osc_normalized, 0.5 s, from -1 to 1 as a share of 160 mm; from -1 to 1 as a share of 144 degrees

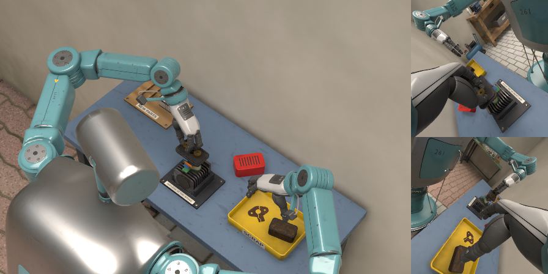R 438 -228 183, 0 1 -100, -1 100 1, 96, tips 15 -11 123, 21 104 124, 4 104 125. L 455 75 165, -3 1 -100, 12 99 0, 12, tips 16 -34 124, 21 -61 125, 4 -61 125. Base. Camera -411 -739 1680, 47 41 -78, 66 -75 1

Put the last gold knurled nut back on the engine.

[0.000, 0.000, 0.000, 0.000, 0.000, 0.000, -1.00, 0.000, 0.000, 0.000, 0.000, 0.000, 0.000, 0.000, 0.000, 0.000, 0.010, -0.002, -0.003, 0.001, 0.003, -0.438, 1.00, 0.000, 0.000, 0.000, 0.000, 0.000, 0.000, 0.000, 0.000, 0.000, 0.000, 0.000, 0.000]
